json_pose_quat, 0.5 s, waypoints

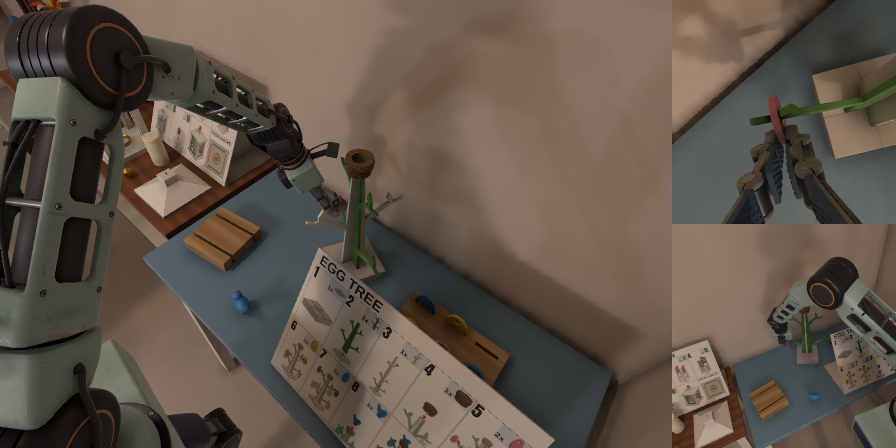R 600 230 123, 36 -15 -92, -37 -93 0, 5. Base. Camera 189 -236 780, 45 47 -76, 73 -68 1
{"arm": {"position": [0.600, 0.230, 0.123], "rotation": [0.038, 0.962, -0.185, 0.196], "gripper": 0.005}, "base": [0.000, 0.000, 0.000]}

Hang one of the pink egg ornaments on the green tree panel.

{"arm": {"position": [0.599, 0.228, 0.124], "rotation": [0.040, 0.962, -0.189, 0.194], "gripper": 0.021}}
